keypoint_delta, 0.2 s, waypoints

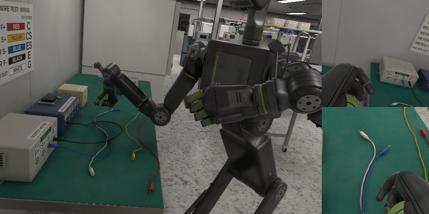R -249 437 1240, -49 87 -6, 46 32 83, 14, tips 17 26 106, 18 67 107, 6 44 74, -10 40 66, -22 39 60. L 110 177 577, -35 58 73, 92 8 38, 14, tips 17 -27 107, 18 -67 108, 6 -44 74, -10 -40 66, -21 -39 60. Base. Camera 512, 4 31 95, 99 -13 0

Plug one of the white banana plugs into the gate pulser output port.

R497502542502505515512503521t500500500m500500499r500500499l500500499 L500500500504500502496499499t500500500i500500500m500500500r500500500l500500500 B500500500
